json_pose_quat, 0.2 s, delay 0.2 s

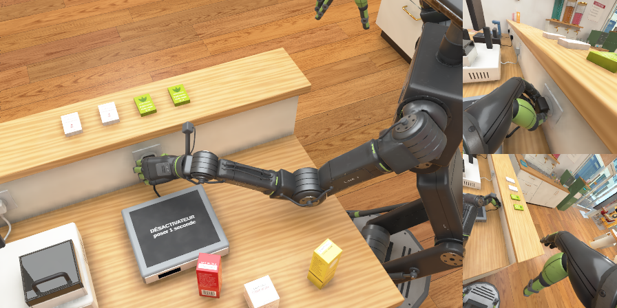R 290 49 1379, 0 0 -100, 100 0 0, 96, tips 15 -12 123, 21 106 124, 4 106 125, -13 107 122, -28 104 102. L 698 374 1009, 55 -50 -67, -74 -67 -10, 29, tips 12 -27 124, 16 -71 125, 3 -71 126, -13 -61 122, -28 -64 109. Camera 148 1086 2080, 25 -59 -77, -92 -38 -1
{"right": {"position": [0.290, 0.049, 1.379], "rotation": [0.000, 0.708, 0.706, 0.000], "gripper": 0.096, "thumb": [0.015, -0.012, 0.123], "index": [0.021, 0.106, 0.124], "middle": [0.004, 0.106, 0.125], "ring": [-0.013, 0.107, 0.122], "little": [-0.028, 0.104, 0.102]}, "left": {"position": [0.698, 0.374, 1.009], "rotation": [0.121, 0.827, -0.389, 0.387], "gripper": 0.029, "thumb": [0.012, -0.027, 0.124], "index": [0.016, -0.071, 0.125], "middle": [0.003, -0.071, 0.126], "ring": [-0.013, -0.061, 0.122], "little": [-0.028, -0.064, 0.109]}}

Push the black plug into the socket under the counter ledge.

{"right": {"position": [0.291, 0.049, 1.378], "rotation": [-0.001, 0.708, 0.707, 0.000]}, "left": {"position": [0.706, 0.362, 1.006], "rotation": [0.122, 0.824, -0.390, 0.391], "gripper": 0.014, "thumb": [0.023, -0.078, 0.093], "index": [0.020, -0.038, 0.112], "middle": [0.005, -0.049, 0.118], "ring": [-0.013, -0.062, 0.122]}}
